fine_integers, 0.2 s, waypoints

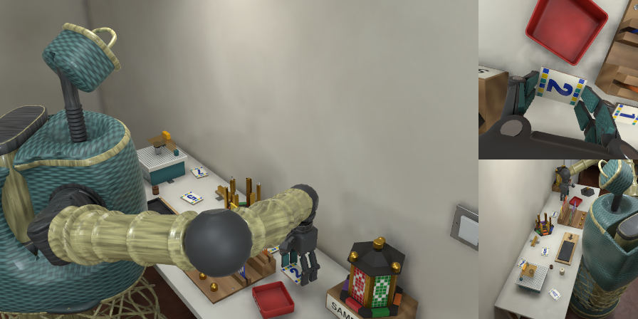R 642 -54 856, 0 1 -100, -61 79 0, 74. Base. Camera 599 -1143 1789, -9 88 -47, 100 9 -2
64236,-5393,85632,-10186,29674,63,7438,0,0,0

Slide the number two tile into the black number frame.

62227,-7882,97998,-5182,30988,-85,6646,1,0,0
